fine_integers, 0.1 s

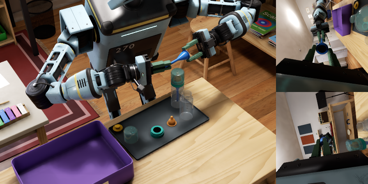R 467 -18 304, 16 99 1, 1 1 -100, 9. L 440 86 305, 28 -96 -1, 47 14 -87, 40. Base. Camera 1628 -624 1277, -71 29 -64, 42 91 -6
46691,-1757,30392,-15582,1187,-1397,887,44021,8589,30491,2195,18930,-17443,4021,0,0,0

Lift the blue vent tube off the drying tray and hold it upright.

46696,-1759,30406,-15571,1185,-1402,2888,44016,8575,30467,2195,18936,-17446,3728,-3,-13,0
